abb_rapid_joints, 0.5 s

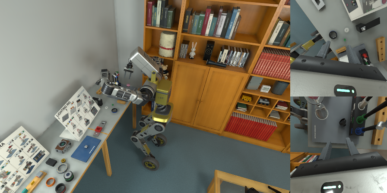R joints 78 73 -81 94 -72 75 -92, 451 -333 130, 9 41 -91, 93 28 22, 47. L joints 124 32 -115 98 -62 81 -73, 440 130 243, 0 0 -100, 76 -65 0, 53. Torso joints 323. Base. Camera -303 1242 1227, 25 -74 -62, -94 -34 3
T_ROB_R: MoveAbsJ [78.3,72.8,-80.5,93.6,-72.1,75.4,-91.8], vmax, fine, tool0;
T_ROB_R: g_MoveTo 46.7;
T_ROB_L: MoveAbsJ [123.9,31.8,-115.0,98.1,-62.4,81.2,-72.6], vmax, fine, tool0;
T_ROB_L: g_MoveTo 52.7;
Set_torso [322.6];
Set_base [0.0,0.0,0.0];

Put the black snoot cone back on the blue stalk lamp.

T_ROB_R: MoveAbsJ [78.2,64.8,-85.8,94.3,-79.4,71.6,-99.6], vmax, fine, tool0;
T_ROB_L: MoveAbsJ [123.9,31.7,-115.0,98.0,-62.4,81.2,-72.6], vmax, fine, tool0;
Set_base [-0.1,0.0,0.0];
